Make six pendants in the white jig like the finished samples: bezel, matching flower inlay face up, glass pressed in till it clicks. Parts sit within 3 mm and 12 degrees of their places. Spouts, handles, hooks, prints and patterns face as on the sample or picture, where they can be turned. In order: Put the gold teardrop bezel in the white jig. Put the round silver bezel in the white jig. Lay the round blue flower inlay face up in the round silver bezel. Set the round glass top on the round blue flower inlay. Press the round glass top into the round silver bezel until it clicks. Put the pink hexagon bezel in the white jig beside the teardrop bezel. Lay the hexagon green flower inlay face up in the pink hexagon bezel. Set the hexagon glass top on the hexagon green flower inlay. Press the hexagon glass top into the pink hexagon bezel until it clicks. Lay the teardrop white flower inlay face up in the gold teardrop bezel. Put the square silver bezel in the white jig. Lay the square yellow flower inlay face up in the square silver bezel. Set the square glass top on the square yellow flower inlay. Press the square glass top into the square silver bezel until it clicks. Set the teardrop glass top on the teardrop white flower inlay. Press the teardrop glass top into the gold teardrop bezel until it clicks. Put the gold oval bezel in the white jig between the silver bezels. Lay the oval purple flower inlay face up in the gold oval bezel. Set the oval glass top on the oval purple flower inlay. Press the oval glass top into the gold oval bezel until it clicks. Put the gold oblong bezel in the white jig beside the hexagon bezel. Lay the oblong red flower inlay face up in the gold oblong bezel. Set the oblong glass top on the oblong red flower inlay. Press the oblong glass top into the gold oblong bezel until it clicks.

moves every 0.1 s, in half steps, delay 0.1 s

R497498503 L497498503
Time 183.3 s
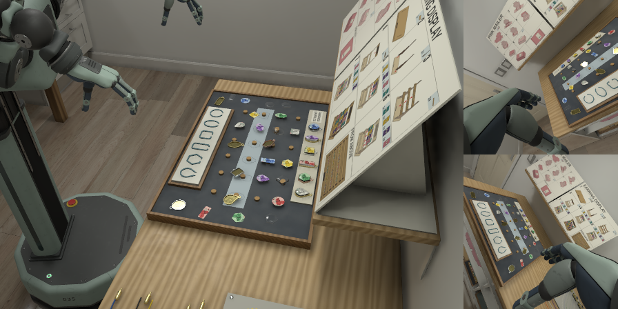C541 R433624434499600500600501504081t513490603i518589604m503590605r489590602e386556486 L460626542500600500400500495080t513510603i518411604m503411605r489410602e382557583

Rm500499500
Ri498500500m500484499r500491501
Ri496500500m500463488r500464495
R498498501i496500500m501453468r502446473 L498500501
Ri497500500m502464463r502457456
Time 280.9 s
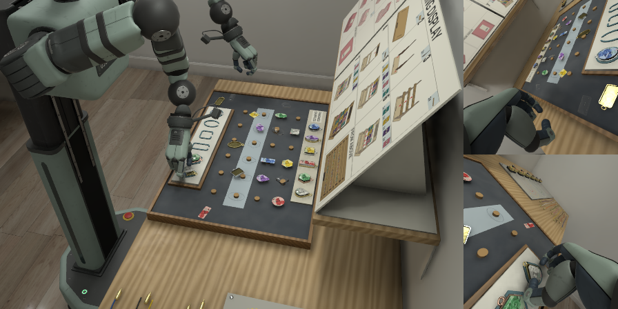C541 R465689454514599496475500403017t514518591i515558592m505537555r492535549e459586457 L504678557500600501420500560007t515475591i515446592m505464563r492466555e446607625

R492498496493500462500
R495498497495500475500t500501500
R496498498498500488500
hold
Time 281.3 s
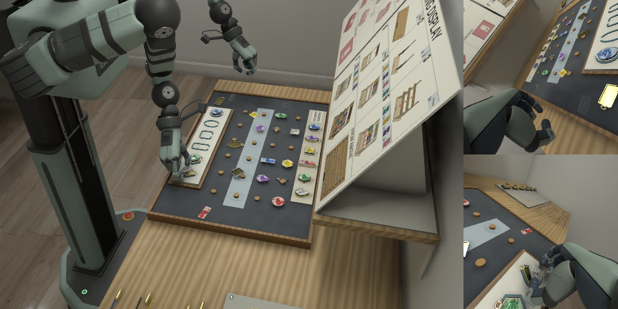C541 R465688454533594493475501403016t514519591i515558592m505537555r492535549e459587462 L504678558500600501420500560007t515475591i515446592m505464563r492466555e446606625

hold
hold
R497502497499500498500
R497506497
R499506498499500498500t501500499
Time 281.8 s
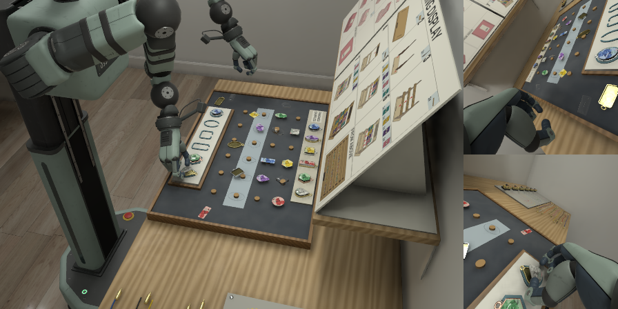C541 R465689453533594492475501403015t514519591i515558592m505537555r492535549e459588463 L504678557500600501420500560007t515475591i515446592m505464563r492466555e446607625

R499502498t500498500i499501500
Rt500495500i499504500m500500503r500499503
Rm500500505r500499504
Rt500496500m500500505r500499505
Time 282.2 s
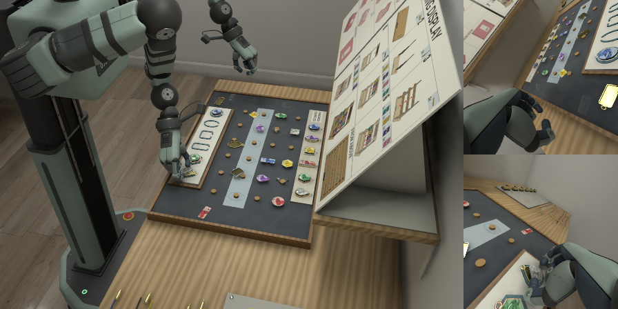C541 R465689453534594492475500403020t514516590i514560592m505537556r492534551e459589463 L504678557500600501420500560007t515475591i515446592m505464563r492466555e446606625

Rm500500504
Rm500500503r500500502
Rt500502500
hold
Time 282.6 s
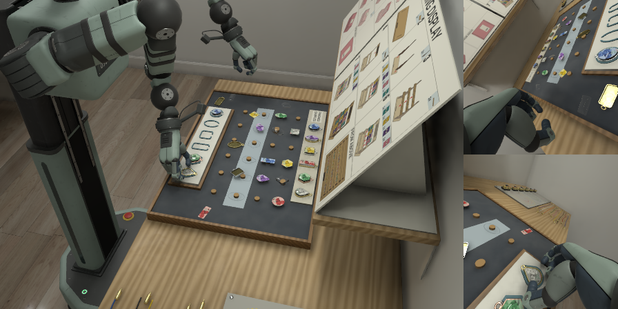C541 R465689453534594492475500403022t514515590i514562592m505537562r492534555e459589463 L504678557500600501420500560007t515475591i515446592m505464563r492466555e446606625

hold
R508488501501508502500
R523476502501518502500
R548476505505532503500
R569486509509546505500e495488497
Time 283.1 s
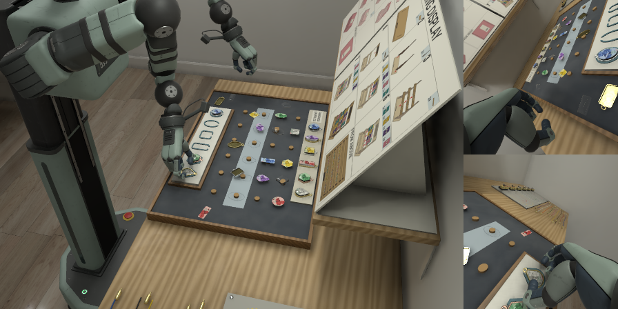C541 R468686454532594489467501406021t514516590i514562592m505537562r492534555e458586461 L504678557500600501420500560007t515475591i515446592m505464563r492466555e446606625

R584492509511556504500
R588496511511558504500
R584502509513558503500
R579506508511554501500
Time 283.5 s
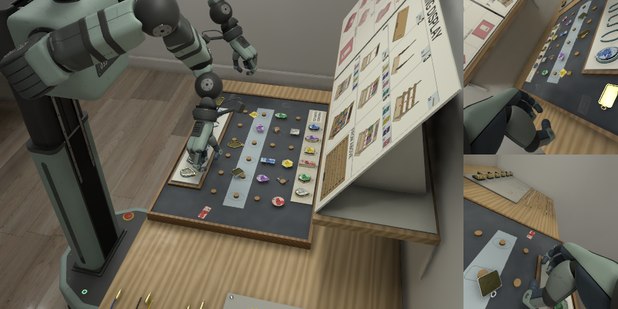C541 R485685456523596486433505426021t514516590i514562592m505537562r492534555e460590463 L504678558500600501420500560007t515475591i515446592m505464563r492466555e446607625

R559506506508540501500
R536504507506524498500
R515500503503512497500
hold
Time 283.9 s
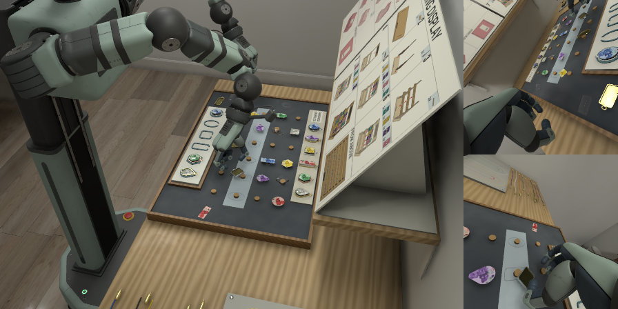C541 R496687457519597485416508446021t514516590i514562592m505537562r492534555e461599468 L504678557500600501420500560007t515475591i515446592m505464563r492466555e446607625

hold
hold
R501514494502500499500
R504528492
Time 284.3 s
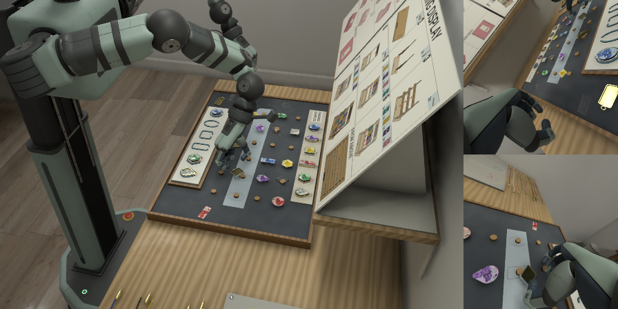C541 R496687457519597485416509447021t514516590i514562592m505537562r492534555e461600468 L504678557500600501420500560007t515475591i515446592m505464563r492466555e446607625

R504534492502500499500
R502526496502498499500
R497518497
R497510497502500499500
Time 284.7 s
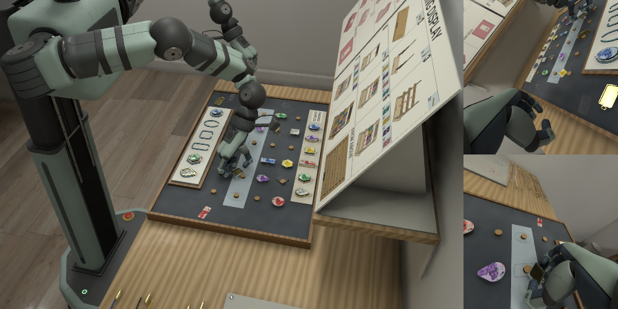C541 R498693456520597487416510447021t514516590i514562592m505537562r492534555e462604468 L504678557500600501420500560007t515475591i515446592m505464563r492466555e446607625

hold
hold
Rt500502500i500498500
Rt500505500i500495500
Ri500495500
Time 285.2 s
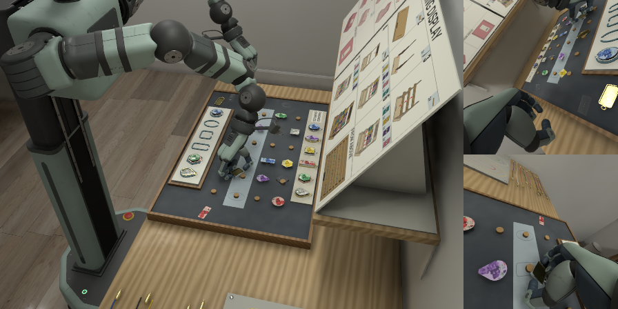C541 R498694456520597487416510447018t514517590i514560592m505537562r492534555e462605468 L504678557500600501420500560007t515475591i515446592m505464563r492466555e446607625

Rt500504500i500495500
Rt500499500i500499500
Rt500500499i501497498m500500499
Rt500502499i501496498m500500497r500500498
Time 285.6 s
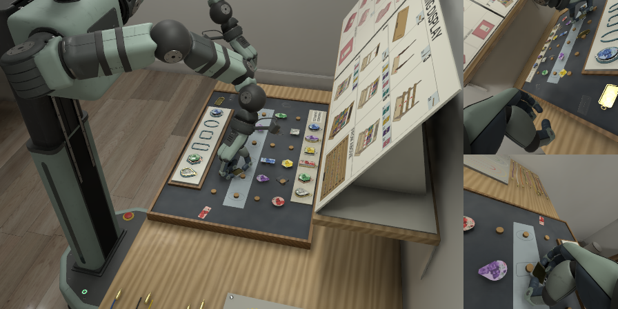C541 R498694456520597487416510447016t514519591i514557592m505537562r492534555e462605468 L504678557500600501420500560007t515475591i515446592m505464563r492466555e446607625

hold
Rt500504499i500496499m500500497r500500497
Rm500500497
Rr500500498
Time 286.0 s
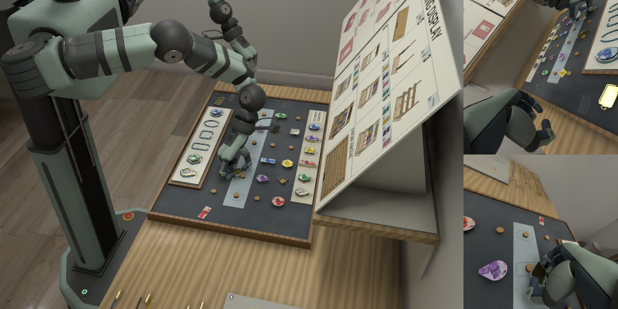C541 R498694456520597487416510447014t514520590i514556591m505537558r492534552e462605468 L504678557500600501420500560007t515475591i515446592m505464563r492466555e446607625

Rm500500497r500500498
R496498498
R496494498m500500498r500501498
R496482498
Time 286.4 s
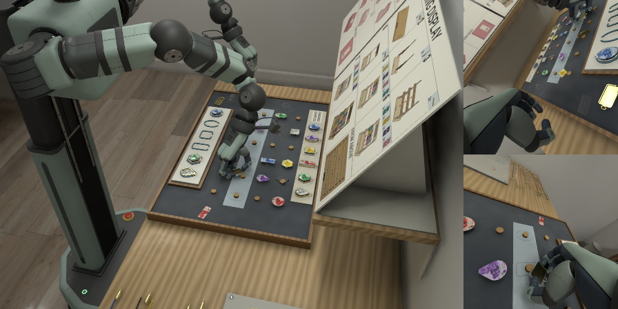C541 R498693456520597487416510447013t514521591i514556591m505537555r492534550e462604468 L504678557500600501420500560007t515475591i515446592m505464563r492466555e446607625

R496470498500498500500
R494466502500490500500
R491466505501480502500t501503498m500501499r500501499
R488474510501460502500e488448504
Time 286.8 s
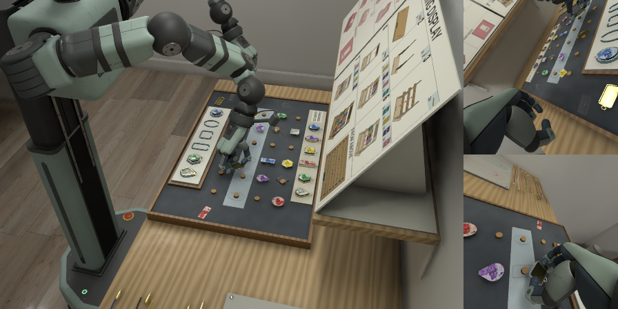C541 R497687457520597489420510441013t514521591i514556591m505537554r492535549e461598467 L504678557500600501420500560007t515475591i515446592m505464563r492466555e446607625

R485482517500440503500e485446507
R481492521501430504500e487458500
R482496522501426504500e491468492
R484500521501426504500e494476487
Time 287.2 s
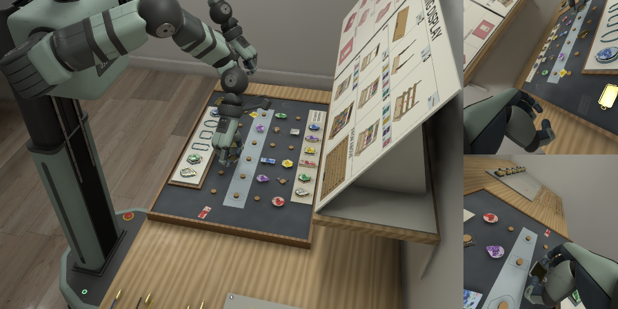C541 R495685461521598499455509411014t515521591i514556591m505538554r492536548e458588466 L504678558500600501420500560007t515475591i515446592m505464563r492466555e446607625

R484498521498426504500e494478487
R482500522498426504500e496484483
R483498524498426504500e496486483
R485498523498426504500
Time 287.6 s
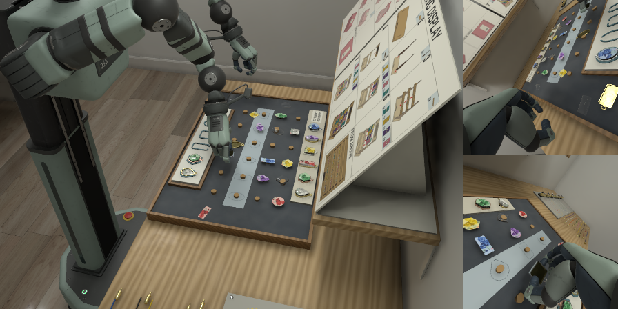C541 R491685466515598508507507400014t515521591i514556591m505538554r492536548e457584463 L504678557500600501420500560007t515475591i515446592m505464563r492466555e446607625

R485498523498424504500e495484484
R485500523497426503500e498490476
R485500523497426503500e497490474
R485498523496426501500e494486479
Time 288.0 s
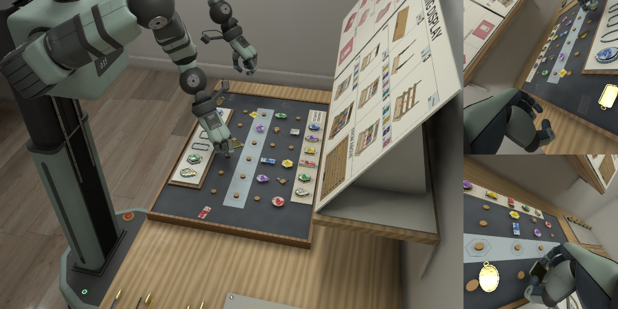C541 R489685472507599512557506418014t515521591i514556591m505538554r492536548e456581459 L504678557500600501420500560007t515475591i515446592m505464563r492466555e446607625

R483498524496426501500
R483498524497426500500
R485498523497426500500
R485498523494426499500
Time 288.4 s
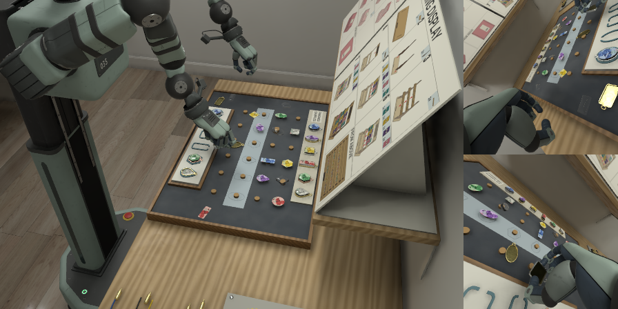C541 R486685477500599511591504458014t515521591i514556591m505538554r492536548e455578453 L504678558500600501420500560007t515475591i515446592m505464563r492466555e446607625

R483500524494424499500e492488458
R485498525496424498500
R485498525496426498500
R482498525496424498500
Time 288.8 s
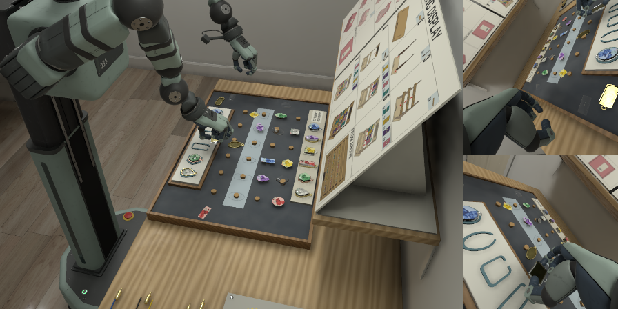C541 R483685482496600506599503510014t515521591i514556591m505538554r492536548e453576443 L504678557500600501420500560007t515475591i515446592m505464563r492466555e446607625

R482498525497424497500
R483498524496424495500
R485498525498424494500
R483498527498422494500
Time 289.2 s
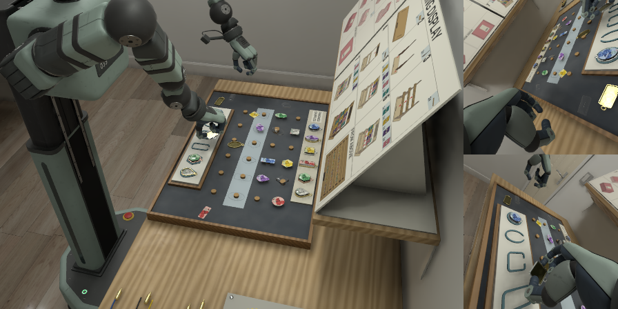C541 R480685487497600502580502560014t515521591i514556591m505538554r492536548e451578432 L504678557500600501420500560007t515475591i515446592m505464563r492466555e446607625

R482500525499424496500
R483502524499426496500
R484504521499432496500t499503498i501496500
R487508516499448496500e511516507
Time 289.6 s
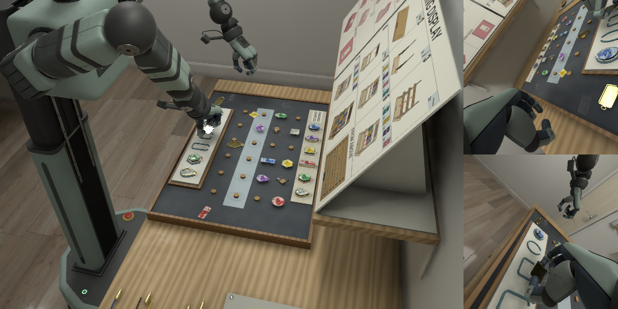C541 R477685492499600500540500592014t515521591i514557591m505538554r492536548e452580431 L504678557500600501420500560007t515475591i515446592m505464563r492466555e446607625

R492510509500466497500e510518502
R495508504
R496506501500494500500
hold
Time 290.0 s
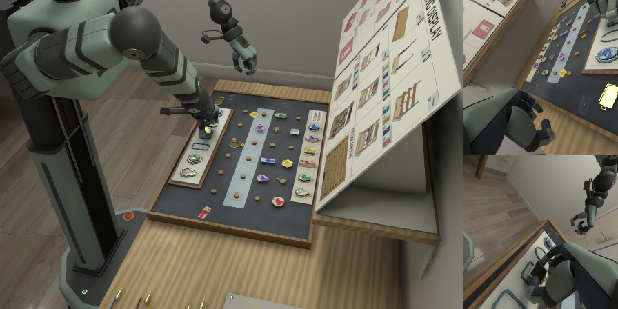C541 R476687494500600500525500597014t514521591i515557592m505538554r492536548e454583431 L504678557500600501420500560007t515475591i515446592m505464563r492466555e446607625

hold
hold
R497506497491508505500
R497514497483512508500
R497512500487510506500
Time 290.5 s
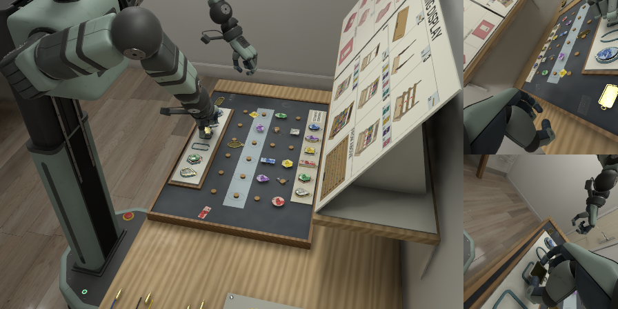C541 R476688494498600496527505596014t514521591i515557592m505538554r492536548e454582435 L504678557500600501420500560007t515475591i515446592m505464563r492466555e446607625

R497508500494504502500t500502499i500496499
Rt500501500i500499500
Rt500499500i500501500
hold
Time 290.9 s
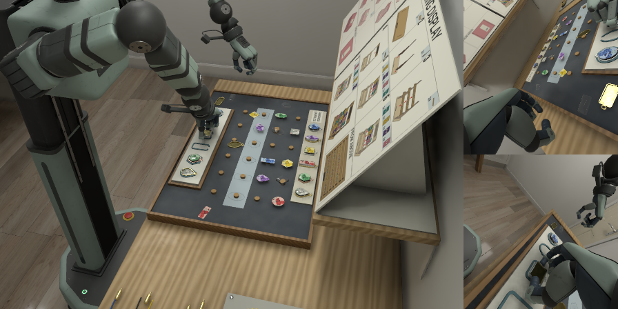C541 R476690494496600492530509595014t514521591i515557592m505538554r492536548e455582436 L504678558500600501420500560007t515475591i515446592m505464563r492466555e446607625

R497500500t500499500i500501500
Rt500498500i500501500
Rt500497500i500503500
Rt500498500i500504500
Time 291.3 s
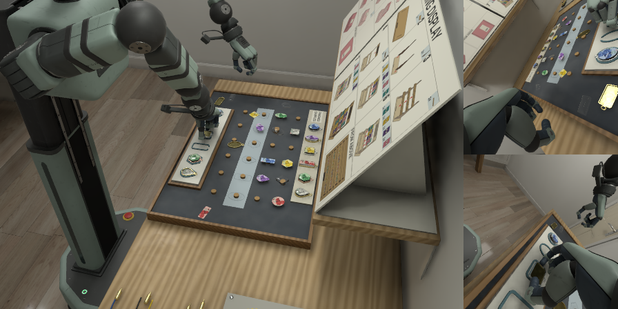C541 R476690494496600492530509595016t514519591i515558592m505538554r492536548e455582436 L504678557500600501420500560007t515475591i515446592m505464563r492466555e446607625

hold
hold
Rt500501500i499501500m500499502r500499502
Ri499499500m500500505r500499504
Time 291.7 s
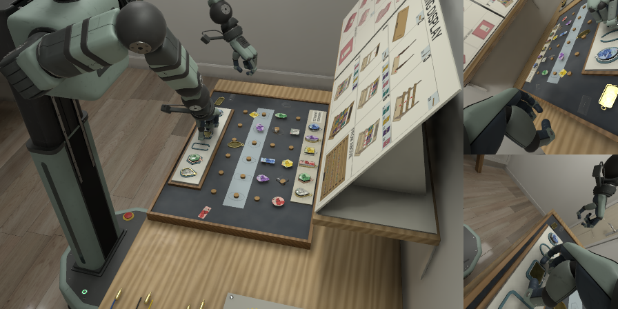C541 R476690494496600492530509595019t514518591i515562592m505537554r492535549e455582437 L504678557500600501420500560007t515475591i515446592m505464563r492466555e446607625

Rm500499506r500499505
Rm500500505r500499504
Rm500500504r500499503
L498498501
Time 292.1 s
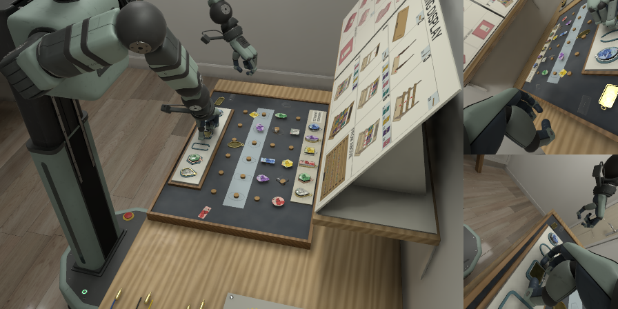C541 R476690494496600492530509595018t514519591i514561592m505537561r492534554e455582437 L504678557500600501420500560007t515475591i515446592m505464563r492466555e446607625

R499490498r500500501 L500498513
R500482500r500500501 L505498529
R509476508500504500500i500499500 L512498560e460576514
R523478522502512499500 L517498581
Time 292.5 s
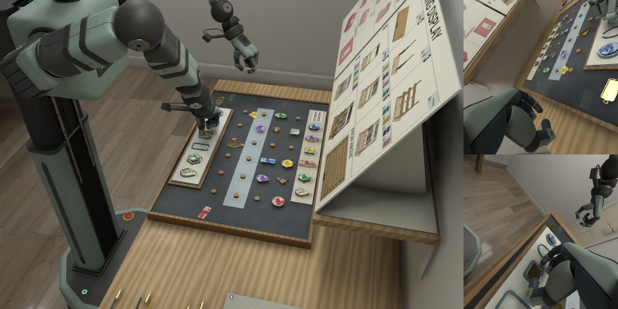C541 R476687494495600492531509595017t514519591i514560592m505537562r492534555e454580437 L506678563501600500420500561007t515475591i515446592m505464563r492466555e441617627

R552482542503524497500 L512500575
R576490562505534496500 L509498546
R591494571506540495500 L504498520
R593498574505542493500
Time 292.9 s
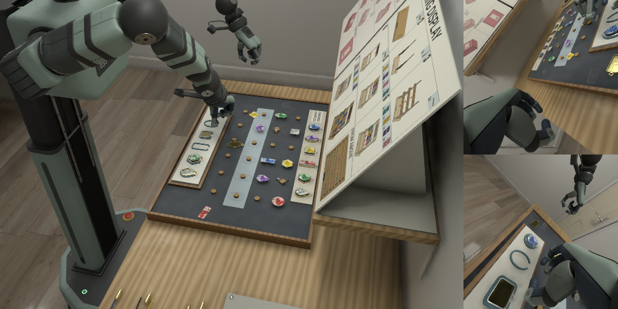C541 R491685506496600495551506586017t514519591i514560592m505537562r492534555e457583446 L509678575500600500420500560007t515475591i515446592m505464563r492466555e435625628

R592500575505542493500
R583504571505538493500
R562508555503528495500e513546551
R539510533502518496500e511544527
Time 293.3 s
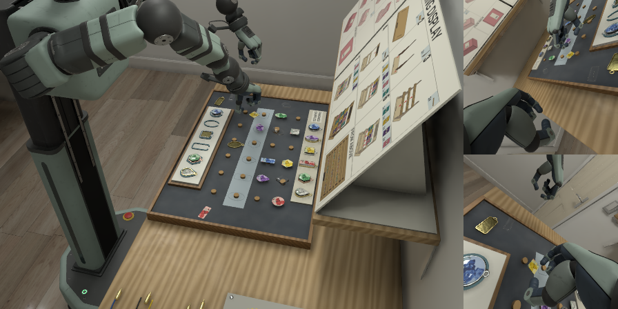C541 R509686520499600499571502570017t514519591i514560592m505537562r492534555e460591459 L509678575500600501420500560007t515475591i515446592m505464563r492466555e435625628

R517510512e508532507
R503506500e505520496
R497502497502500499500e503510500
Re501506502
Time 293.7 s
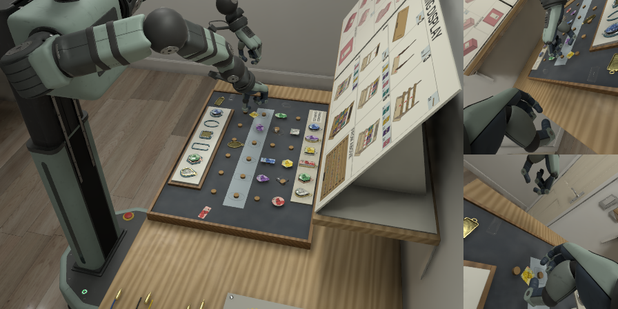C541 R511688522500600499574501567017t514519591i514560592m505537562r492534555e461595459 L509678575500600501420500560007t515475591i515446592m505464563r492466555e435625628

R497498500
hold
R499500498
R499514498
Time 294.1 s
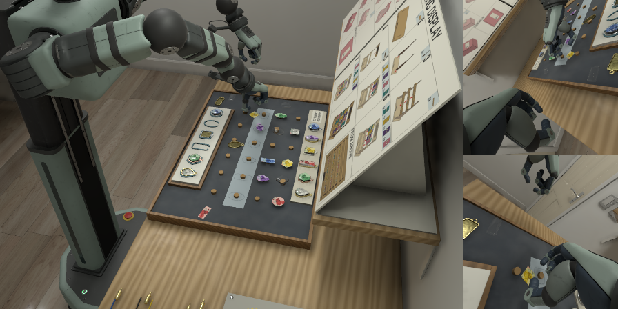C541 R511688522500600500574501567017t514519591i514560592m505537562r492534555e461596459 L509678575500600501420500560007t515475591i515446592m505464563r492466555e435625628

R499528498
R499530498500500497500
R499526498e506530498
R499516498e505526493
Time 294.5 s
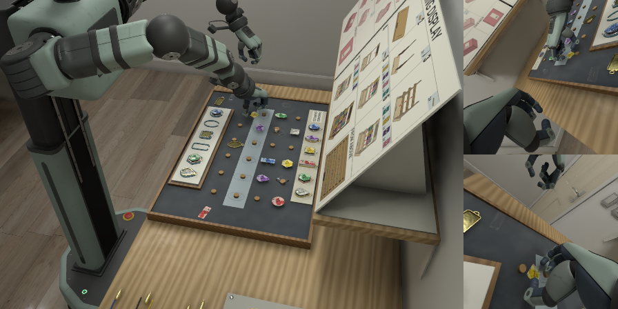C541 R511694522501600500574500567017t514519591i514560592m505537562r492534555e462600460 L509678575500600501420500560007t515475591i515446592m505464563r492466555e435625628

R499510498e505526493
hold
hold
Ri500501500
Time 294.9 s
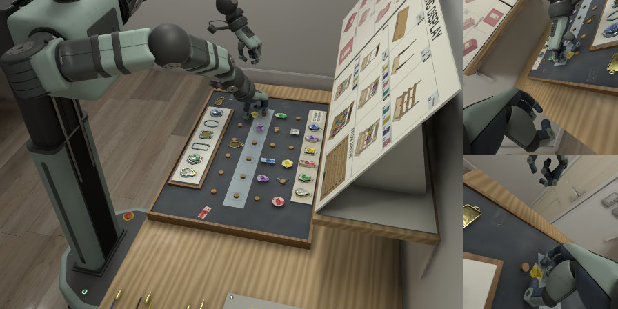C541 R512695522501600500574499567016t514519591i514559591m505537562r492534555e463603458 L509678575500600501420500560007t515475591i515446592m505464563r492466555e435625628

Rt500503500i500497500
Rt500501500i500499500
Rt501504499i501496499m500500499r500500498
Rm500500497
Rr500500497
R496500498t500503500i500498500m500500497
Ri500498500m500500497r500500498
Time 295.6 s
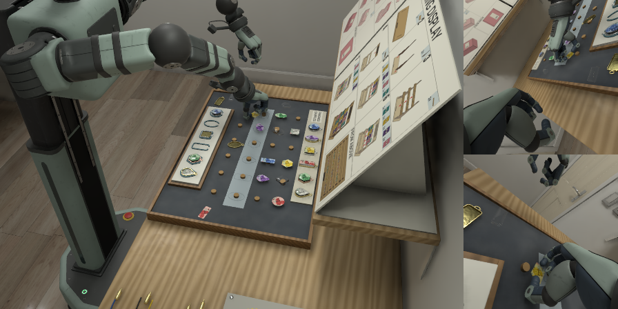C541 R512695522501600500574500567012t514522590i515556590m505537559r492534553e463603458 L509678575500600501420500560007t515475591i515446592m505464563r492466555e435625628

Rr500500498
Rt500503499i500497499m500500497r500500498
Rt501503499r500501498
hold
Rr500501499
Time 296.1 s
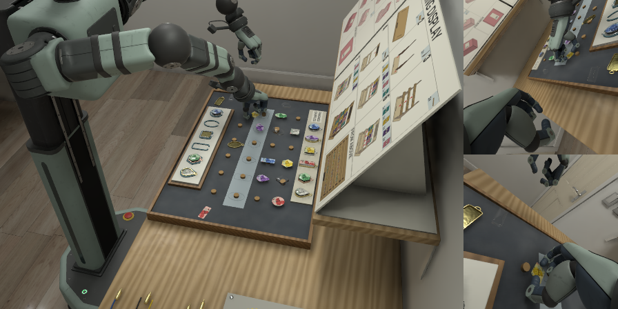C541 R511695522501600500574500567011t514523590i514556591m506537555r492534550e463603458 L509678575500600501420500560007t515475591i515446592m505464563r492466555e435625628

R497496500
hold
R499494498
R497494497
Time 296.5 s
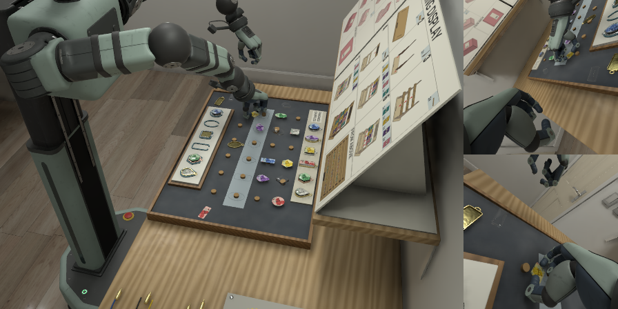C541 R511695522501600499574500567011t515523590i514556591m506537555r492535549e463603458 L509678575500600501420500560007t515475591i515446592m505464563r492466555e435625628

R497492497
R496486498
R497474500
R495464497500496500500
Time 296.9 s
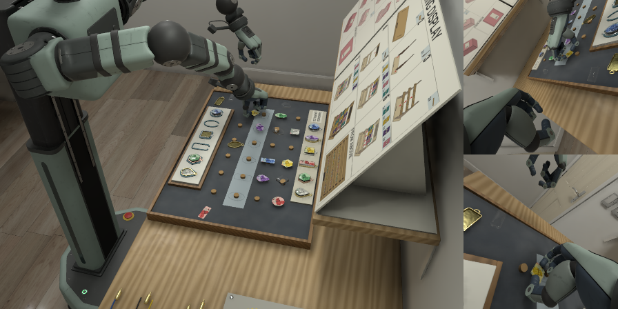C541 R511692522501600500574500567011t515523590i514556591m506537555r492535549e463600458 L509678575500600501420500560007t515475591i515446592m505464563r492466555e435625628

R491460492500488500500
R480468485500472500500
R470478475500452500500
R464486468500438500500
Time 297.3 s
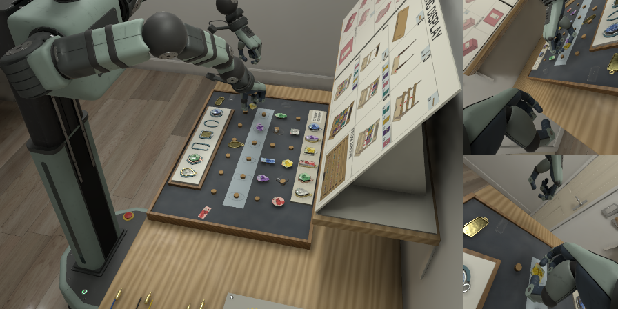C541 R508686519501600499560500580011t515523590i514556591m506537555r492535549e461594453 L509678575500600501420500560007t515475591i515446592m505464563r492466555e435625628

R460494466500432500500
R457498466500430500500
R457500466498428501500
R457500466498428501500e500502490
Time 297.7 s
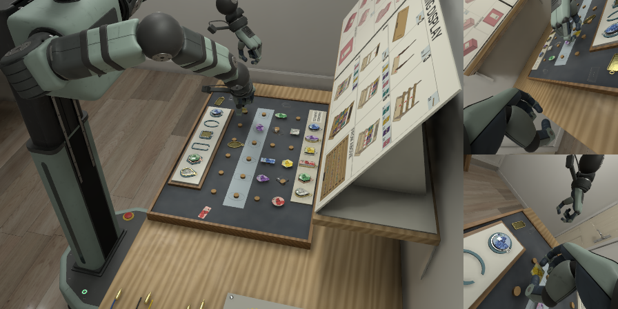C541 R500685513501600500514500599011t515523590i514556591m506537555r492535549e460592447 L509678575500600501420500560007t515475591i515446592m505464563r492466555e435625628

R458500467500430500500 L497498500
R458500467500430500500
R457500466500430500500
R458498467500430500500
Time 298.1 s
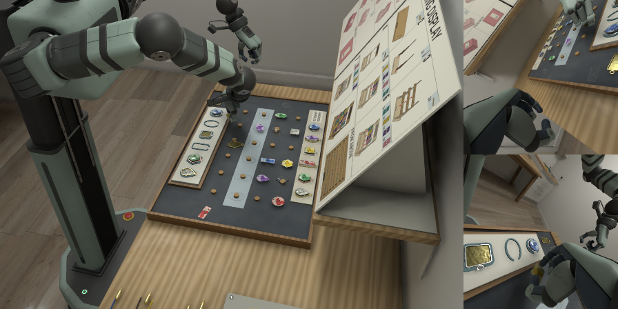C541 R491685506501600500464500593011t515523590i514556591m506537555r492535549e460592448 L509678575500600501420500560007t515475591i515446592m505464563r492466555e435625628

R458498467498430501500
R458500467497430500500t499503499i501496499r500501499
R457500466500430500500
R457500466500430500500
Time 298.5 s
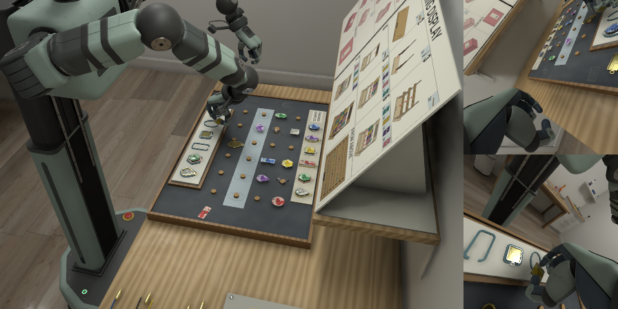C541 R483685500501600500423501564011t514523590i515556591m506537555r492536549e460589455 L509678575500600501420500560007t515475591i515446592m505464563r492466555e435625628

R460504466498432501500
R467508472498444501500
R475512482500462500500
R484512487500478500500
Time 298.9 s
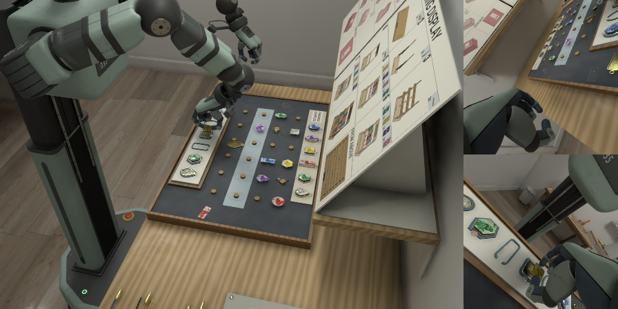C541 R477686494500600500404500529011t514523590i515556591m506537555r492536548e458587464 L509678575500600501420500560007t515475591i515446592m505464563r492466555e435625628

R492508493
R496504498
hold
hold
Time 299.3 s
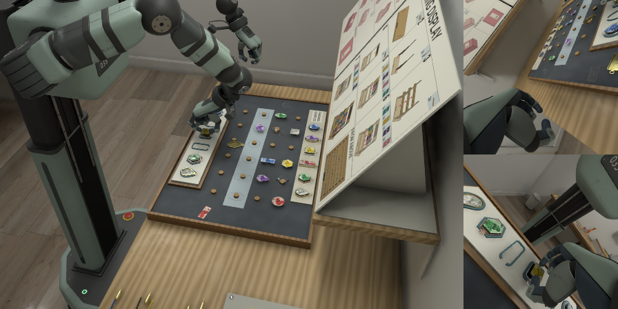C541 R476688494500600500403500525011t514523590i515556591m506537555r492536548e458588466 L509678575500600501420500560007t515475591i515446592m505464563r492466555e435625628

hold
R499504498499504498500
R499510498499508498500
R497510497
hold
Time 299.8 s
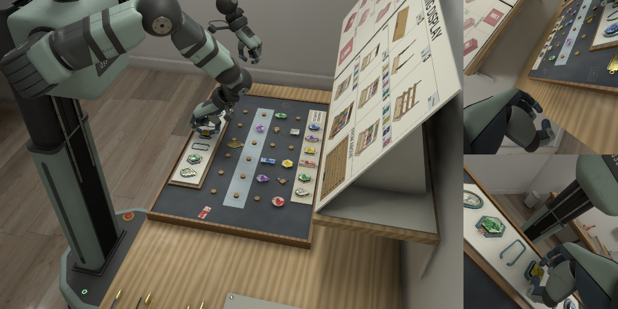C541 R476689494501600499404501529011t514523590i515556591m506537555r492536548e459589465 L509678575500600501420500560007t515475591i515446592m505464563r492466555e435625628

R497500500
R497500500
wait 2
Rt500502499i500497499
Rt500501500i500499500
Rt500499500i500501500
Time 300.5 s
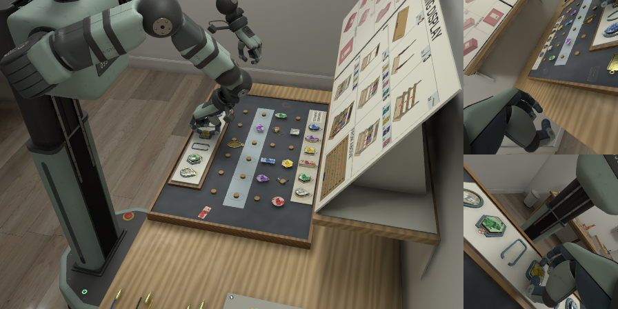C541 R476690494501600499404501529011t514523590i515556591m506537555r492536548e459589465 L509678575500600501420500560007t515475591i515446592m505464563r492466555e435625628

hold
Rt500498500i500502500
Rt500497500i500503500m500500503r500499503
Ri499503500m500500505r500499504
